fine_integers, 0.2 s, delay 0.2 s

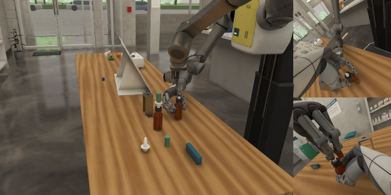R 494 243 54, -16 86 -47, 98 19 0, 31, tips 14 26 134, 25 71 135, 6 74 135, -11 72 131. L 492 245 139, 0 0 -100, 21 98 0, 41, tips 14 -22 134, 26 -80 136, 6 -80 135, -11 -43 71. Base. Camera 751 1196 500, -11 -92 -38, -99 12 1
49432,24308,5407,-13867,-16786,-8302,3070,1446,2552,13400,2459,7102,13535,604,7384,13519,-1073,7182,13135,49222,24470,13872,-3298,-31233,-4,4139,1391,-2217,13408,2606,-7973,13581,643,-7979,13535,-1061,-4316,7093,0,0,0

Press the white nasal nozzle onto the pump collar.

49439,24305,5024,-13897,-16754,-8245,1602,1546,5751,12300,2270,5392,12952,634,6263,13127,-1040,6834,13030,49161,24493,15314,-3305,-31187,145,4170,1435,-2192,13408,2604,-7951,13579,640,-7958,13532,-1062,-4312,7098,16,0,1
